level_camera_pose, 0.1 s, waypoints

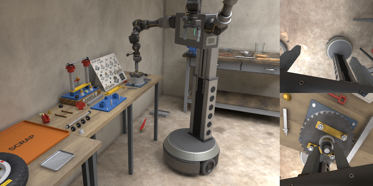R -33 629 2358, 0 100 0, -22 0 97, 30. L 334 245 1664, 0 100 0, -53 0 85, 110. Base. Camera 785, 0 35 94, 100 0 0
R492657839500600500478500597030 L583561666500600500447500585110 B500500500

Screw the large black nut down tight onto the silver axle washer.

R492657840500600500436500577030
